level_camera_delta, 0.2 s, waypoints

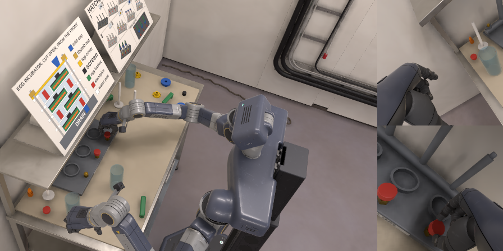R -134 1421 1138, -5 100 1, -98 -5 21, 12, tips 9 28 124, 15 64 125, 7 45 63, -10 43 56, -22 42 51. L -141 1222 583, 0 100 0, 96 0 -28, 72, tips 15 12 123, 15 -106 124, 7 -44 75, -10 -40 66, -21 -39 60. Base. Camera 2344, 13 75 65, 99 -17 0

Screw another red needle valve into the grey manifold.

R500500501500516500488t514536485i506467484m500499500r500500500l501499500 L501500500500500500501t500500500i500500500m500500500r500500500l500501500 B500500500
